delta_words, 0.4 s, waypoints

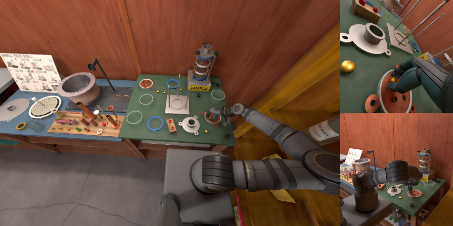R 266 645 380, 0 100 0, -70 0 71, 18, tips 13 22 105, 18 51 105, 3 54 105. Base. Camera 667, 0 84 54, 100 0 0

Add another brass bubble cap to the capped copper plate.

R up 12 open 14t500495500i500510500m500508500 B500500500
